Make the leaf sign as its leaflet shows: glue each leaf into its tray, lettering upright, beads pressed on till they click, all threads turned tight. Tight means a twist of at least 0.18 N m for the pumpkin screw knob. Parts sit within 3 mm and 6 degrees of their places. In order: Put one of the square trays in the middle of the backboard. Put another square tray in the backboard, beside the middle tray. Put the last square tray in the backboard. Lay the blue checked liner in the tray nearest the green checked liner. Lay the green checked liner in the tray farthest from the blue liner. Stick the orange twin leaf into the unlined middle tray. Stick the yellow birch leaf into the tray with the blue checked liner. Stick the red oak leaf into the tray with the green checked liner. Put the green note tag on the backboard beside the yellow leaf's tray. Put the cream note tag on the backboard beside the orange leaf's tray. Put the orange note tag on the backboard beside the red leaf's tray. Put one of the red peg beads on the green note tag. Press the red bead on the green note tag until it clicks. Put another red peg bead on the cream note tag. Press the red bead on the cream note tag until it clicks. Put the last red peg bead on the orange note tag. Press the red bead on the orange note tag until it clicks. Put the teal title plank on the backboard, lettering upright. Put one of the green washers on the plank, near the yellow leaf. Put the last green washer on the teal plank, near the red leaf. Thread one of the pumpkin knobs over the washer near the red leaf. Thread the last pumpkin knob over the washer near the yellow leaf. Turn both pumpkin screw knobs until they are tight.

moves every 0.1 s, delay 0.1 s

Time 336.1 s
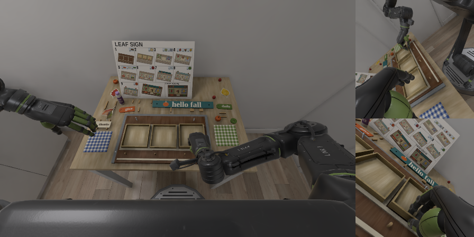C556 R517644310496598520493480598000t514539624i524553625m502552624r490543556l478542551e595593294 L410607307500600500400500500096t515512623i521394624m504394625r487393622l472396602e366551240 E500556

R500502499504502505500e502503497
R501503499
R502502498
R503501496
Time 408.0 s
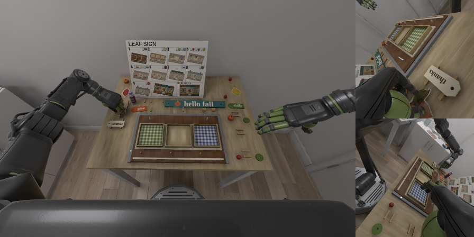C556 R590606306500600501400500501096t515464606i521630607m504631608r488631604l470624585e634551238 L420646359506600507405504531032t515486626i515422628m506456573r490460564l478461558e402585296 E500556

L500488498i500488498r500500502
L500491499
L499496499
hold
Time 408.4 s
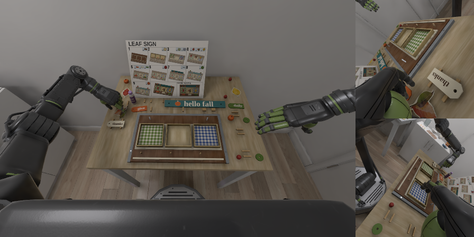C556 R590606306500600501400500501096t515464606i521630607m504631608r488631604l470624585e634551238 L419642359507600507405504531048t515496625i515410626m506456574r490460566l478461559e400584295 E500556

hold
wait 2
L500507499500501499500t500498500i500502500
L500515500499501498500t500494500i500507500m500500498r500500498l501500498
L501517501t500499500i500502500m500500499r499500500l501500500
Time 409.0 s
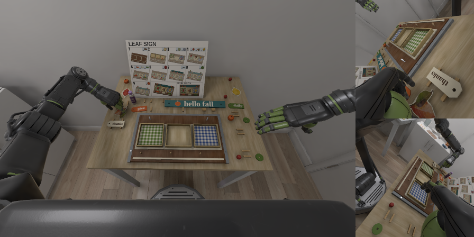C556 R590606306500600501400500501096t515464606i521630607m504631608r488631604l470624585e634551238 L420646360508599506405506532044t515494625i515413626m506456574r490460566l479461559e403584297 E500556

L501515501t500502500i500497500m500500501r500500501
L500511499m500500501r500500501l500500501
L499506499
L498505498
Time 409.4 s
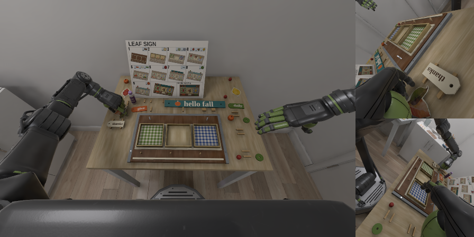C556 R590606306500600501400500501096t515464606i521630607m504631608r488631604l470624585e634551238 L420650360508599506405506532047t515495625i515410626m506456574r490460566l479461559e407585299 E500556

hold
L499504499500500499500t500502500
hold
L498504498
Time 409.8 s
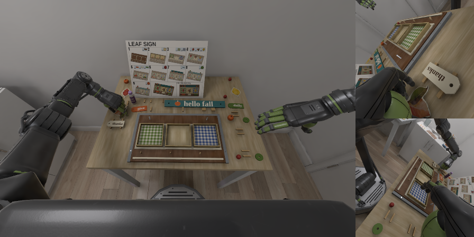C556 R590606307500600501400500501096t515464606i521630607m504631608r488631604l470624585e634551239 L420650361508599507405505532047t516495625i515410626m506456574r490460566l479461560e407585299 E500556

L498501497
L498499497
L498498498t499503499
hold
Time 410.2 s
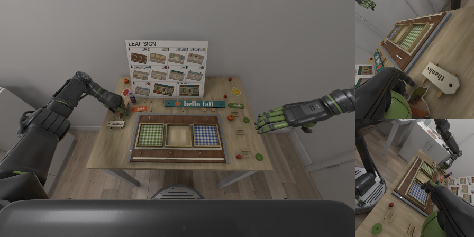C556 R590606306500600500400500501096t515464606i521630607m504631608r488631604l470624585e634551238 L420650360508599507405506532048t515496624i515410626m506456574r490460566l479461560e406585298 E500556

hold
Lt500499500
hold
hold
L500499499t501493501i500504500
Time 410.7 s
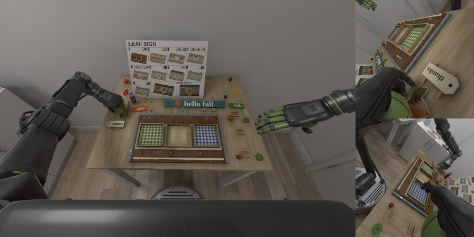C556 R590606306500600501400500501096t515464606i521630607m504631608r488631604l470624585e634551238 L420650360509599507405506532048t514496624i515410626m506456574r490460566l479461560e406585298 E500556

hold
Lt500495500i500504500
Lt500497500i500504500
Lt500497500i500504500
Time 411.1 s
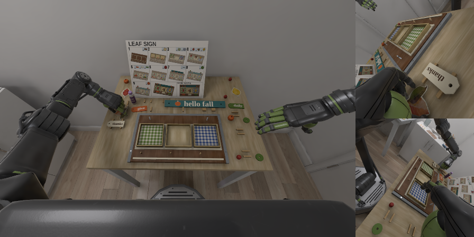C556 R590606306500600501400500501096t515464606i521630607m504631608r488631604l470624585e634551238 L420650360509599507405506532039t515490624i515415626m506456574r490460566l479461560e406585298 E500556

Lt500497500i500504500
Lt500497500i500504500
Lt500497500i500504500
Lt500502500i500505500
Li500505500
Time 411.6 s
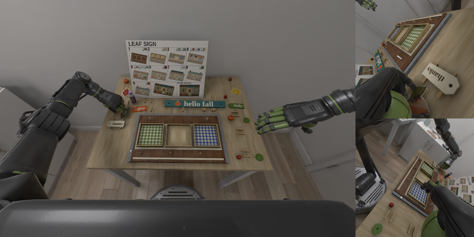C556 R590606306500600501400500501096t515464606i521630607m504631608r488631604l470624585e634551238 L420650360509599507405506532034t515488625i515422626m506456574r490460566l479461560e406585298 E500556

Li500505500
Li500506500
Li500503500
Lt500495500i500505499r500500499
Lt501490499i501508498m500500497r500500497l500500497
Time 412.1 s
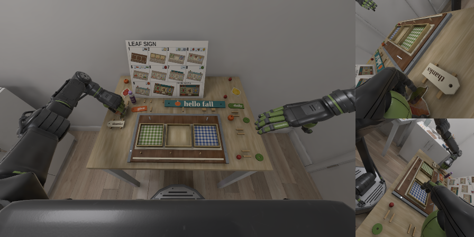C556 R590606306500600501400500501096t515464606i521630607m504631608r488631604l470624585e634551238 L420650360509599507405506532035t515490625i515425626m506456574r490460566l479461560e406585298 E500556

Ll501500497
Lm500500497r500500497
Lm500500497r500500497l501499498
Lm500500497r500500497l500500498
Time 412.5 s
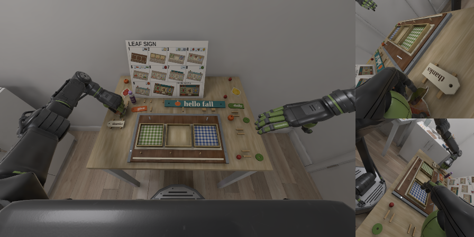C556 R590606306500600501400500501096t515464606i521630607m504631608r488631604l470624585e634551238 L420650360509599507405506532029t515486624i515427625m506456571r490460563l479461557e406585298 E500556

Lm500500497r500500497l500500498
Lm500500497r500500497l500500498
hold
Lm500500497r500499498l500499498
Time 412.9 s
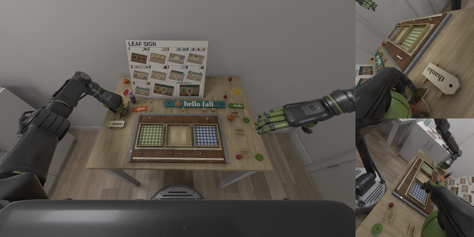C556 R590606306500600501400500501096t515464606i521630607m504631608r488631604l470624585e634551238 L420650360509599507405506532029t515486624i515426625m506456566r490460559l479460553e406585298 E500556

L499497499
L500492498
L500482499m500499499r499499499l500499499
L499471499
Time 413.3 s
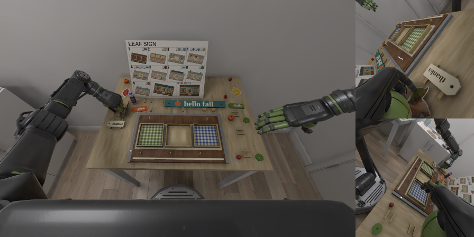C556 R590606306500600500400500501096t515464606i521630607m504631608r488631604l470624585e634551238 L420646360509599507405506532030t515486624i515427625m506456564r490459557l478459552e404585297 E500556

L499464499
L500462499r500498499e487487497
L505464501499500500500e492484501
L512467504498500502500e501487507
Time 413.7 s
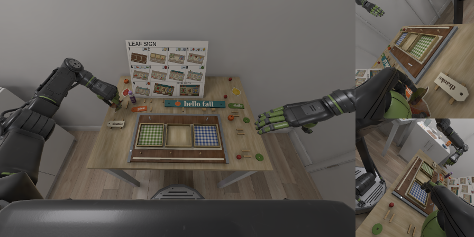C556 R590606306500600501400500501096t515464606i521630607m504631608r488631604l470624585e634551238 L421631360508599506405506532030t515486624i515427625m506455563r490457556l478459551e398579296 E500556

L523474508497500504500
L534484513496500505500
L535493513496499505500
L525502509497499504500
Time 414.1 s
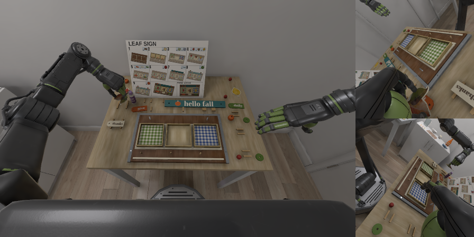C556 R590605306500600500400500501096t515464606i521630607m504631608r488631604l470624585e634551238 L433623365501600501405501531030t515486624i515427625m506455563r490457556l478459551e406576303 E500556

L513506504498500502500
hold
hold
L499499499
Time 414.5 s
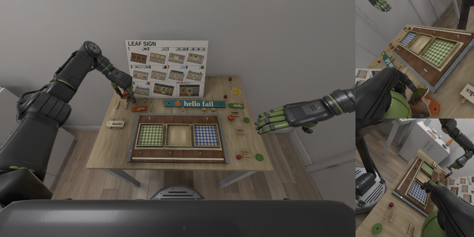C556 R590605306500600501400500501096t515464606i521630607m504631608r488631604l470624585e634551238 L436625367499600499405500531030t515486624i515427625m506455563r490457556l478459551e410575305 E500556

hold
hold
B504500500
B514500500
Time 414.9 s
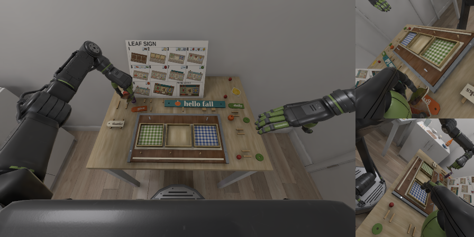C556 R590605306500600501400500501096t515464606i521630607m504631608r488631604l470624585e634551239 L436625367500600499405500531030t515486624i515427625m506455563r490457556l478459551e410575306 E500556

B526501500
B532501500
B528500500
B517500500
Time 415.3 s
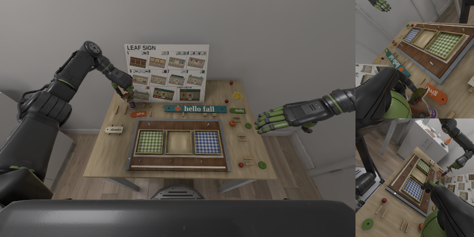C556 R590606306500600500400500501096t515464606i521630607m504631608r488631604l470624585e634551237 L437625366500600499405500531030t515486624i515427625m506455563r490457556l478459551e411575304 E500556

hold
hold
hold
R499499501
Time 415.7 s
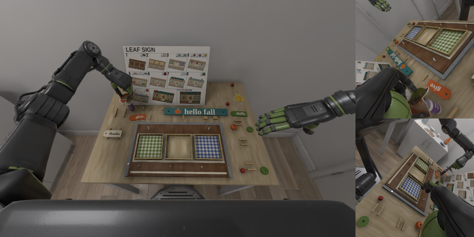C555 R590605306500600501400500501096t515464606i521630607m504631608r488631604l470624585e634551238 L436624367500600500405500531030t515486624i515427625m506455563r490457556l478459551e409576305 E500556

hold
hold
hold
hold
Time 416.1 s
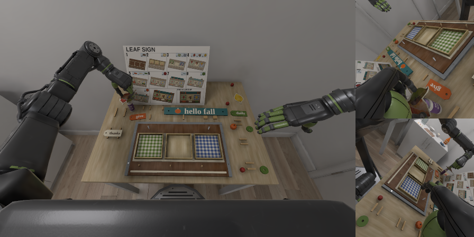C556 R590606306500600500400500501096t515464606i521630607m504631608r488631604l470624585e634551237 L437625367500600499405500531030t515486624i515427625m506455563r490457556l478459551e410575304 E500556

hold
L499499498
L498503499499500500500
L497506498497500499500
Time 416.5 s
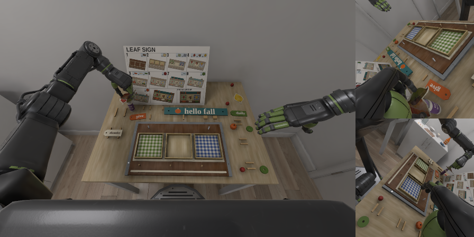C556 R590605306500600501400500501096t515464606i521630607m504631608r488631604l470624585e634551238 L436625367500600498405500531030t515486624i515427625m506455563r490457556l478459551e411575306 E500556

L497506498
L498504499
L499502498
hold
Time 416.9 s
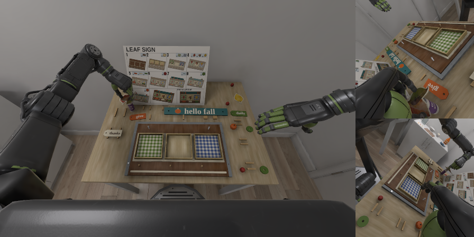C556 R590605306500600501400500501096t515464606i521630607m504631608r488631604l470624585e634551238 L436627366501600496405502531030t515486624i515427625m506455563r490457556l478459551e412576306 E500556

L498497499
L497494500
L494495502
L490499502
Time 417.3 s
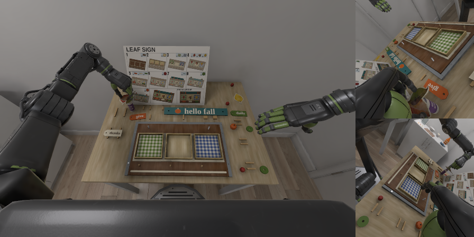C556 R590605306500600501400500501096t515464606i521630607m504631608r488631604l470624585e634551238 L434626367500600496405502531030t515486624i515427625m506455563r490457556l478459551e412574306 E500556

L493502501
L497503499
L499502498
hold
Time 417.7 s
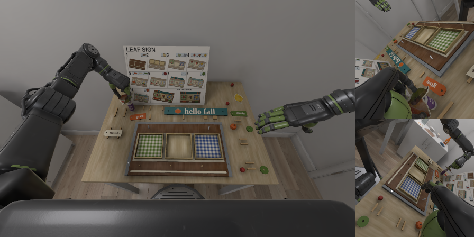C556 R590605306500600501400500501096t515464606i521630607m504631608r488631604l470624585e634551238 L433627367500600496405502531030t515486624i515427625m506455563r490457556l478459551e414574307 E500556

L502497498
L506494497
L512495494
L515498493
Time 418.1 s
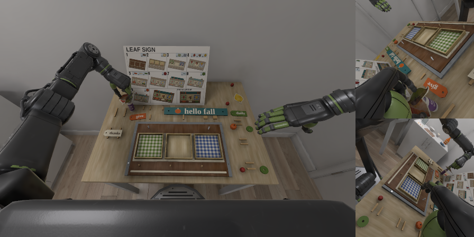C556 R590605306500600500400500501096t515464606i521630607m504631608r488631604l470624585e634551238 L436626366500600496405501531030t515486624i515427625m506455563r490457556l478459551e412575306 E500556

L511502494
L504504497
hold
L499501499
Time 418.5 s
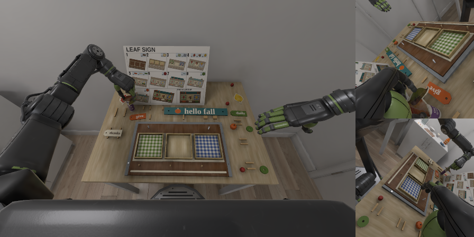C556 R590605306500600501400500501096t515464606i521630607m504631608r488631604l470624585e634551238 L439627365500600496405501531030t515486624i515427625m506455563r490457556l478459551e411577305 E500556

hold
hold
L499495499
L501490497
L509490489
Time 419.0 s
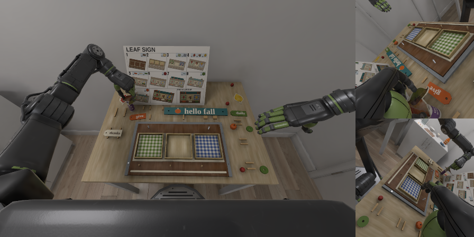C556 R590605306500600500400500501096t515464606i521630607m504631608r488631604l470624585e634551238 L439626365500600496405501531030t515486624i515427625m506455563r490457556l478459551e411577305 E500556

L519494480
L529497471
L536498465e485515483
L538499463e488513485
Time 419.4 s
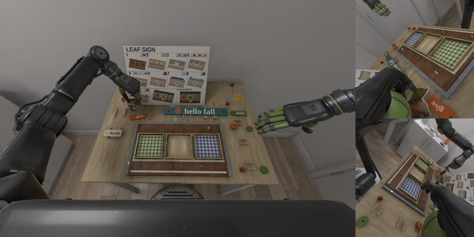C556 R590605306500600501400500501096t515464606i521630607m504631608r488631604l470624585e634551238 L451624354500600497405501531030t515486624i515427625m506455563r490457556l478459551e404583298 E500556

L539499462500501499500
L539499462
L538499463
L538500463
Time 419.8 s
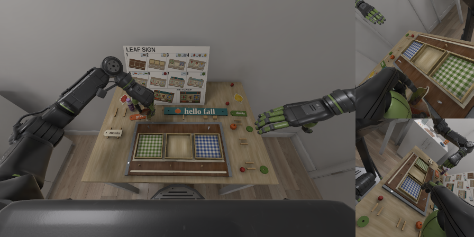C556 R590605306500600500400500501096t515464606i521630607m504631608r488631604l470624585e634551238 L469624338500600497405501532030t515486624i515427625m506455563r490457556l478459551e402589293 E500556

L539500463
L539499463
L538499463
L538501463
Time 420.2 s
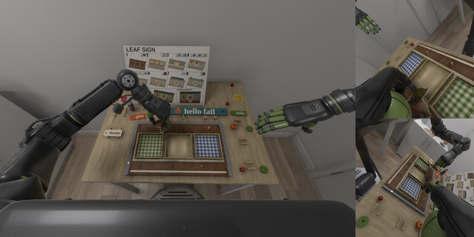C556 R590605306500600500400500501096t515464606i521630607m504631608r488631604l470624585e634551238 L486624322500600497405501532030t515486624i515427625m506455563r490457556l478459551e405594292 E500556

L537504465500501499500
L529514471
L521524478
L511529488
